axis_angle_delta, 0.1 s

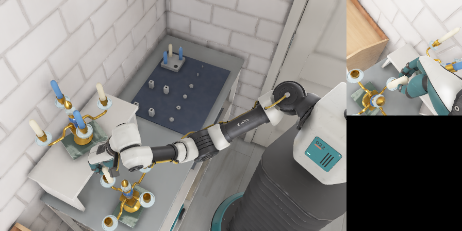R 585 -444 326, -2 5 -100, 70 -71 -5, 14, tips 15 32 125, 24 60 126, 6 61 125, -10 43 56, -22 41 51. Base. Camera 679 50 1272, -36 -45 -82, -78 63 -1

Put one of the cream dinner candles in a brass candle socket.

position: 3.5 3.5 -0.7; rotation: 0.07 -0.04 1.00 6.0; gripper: 0.0; thumb: 0.3 1.3 -0.3; index: -0.2 -1.0 -0.4; middle: 0.0 -0.2 -0.1; ring: 0.0 0.0 0.0; little: 0.0 0.0 0.0
base: 0.0 0.0 0.0
